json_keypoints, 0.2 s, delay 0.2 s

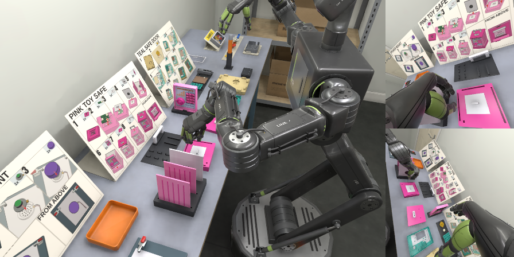R 301 -306 382, 0 1 -100, 92 39 1, 96, tips 15 -12 123, 21 106 124, 4 106 125, -13 107 122, -28 104 102. L 450 92 124, -4 1 -100, -98 -21 4, 16, tips 15 -31 124, 23 -62 125, 6 -62 125, -10 -39 65, -21 -39 59. Base. Camera 396 938 880, 5 -77 -64, -100 -7 -1
{"right": {"points": [300.3, -306.5, 502.5, 247.4, -328.5, 382.1, 354.3, -283.3, 382.8], "thumb": [15.0, -12.0, 123.1], "index": [21.1, 105.7, 124.2], "middle": [4.0, 106.3, 125.3], "ring": [-12.5, 106.7, 121.6], "little": [-28.1, 104.4, 102.2]}, "left": {"points": [455.7, 91.4, 243.8, 433.0, 88.6, 124.6, 467.9, 96.1, 123.1], "thumb": [14.8, -31.2, 124.1], "index": [23.2, -62.0, 124.8], "middle": [6.2, -61.9, 124.9], "ring": [-9.8, -39.4, 64.5], "little": [-21.4, -39.3, 58.8]}, "base": [0.0, 0.0, 0.000]}

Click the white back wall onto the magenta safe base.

{"right": {"points": [300.6, -306.9, 502.6, 247.7, -328.8, 382.2, 354.6, -283.6, 383.0]}, "left": {"points": [467.4, 149.0, 296.3, 451.6, 136.0, 176.6, 476.5, 162.2, 176.0], "thumb": [14.8, -31.1, 124.1], "middle": [6.2, -62.0, 124.9], "ring": [-9.8, -40.3, 65.1], "little": [-21.3, -39.0, 59.1]}, "base": [0.0, -0.1, 0.000]}
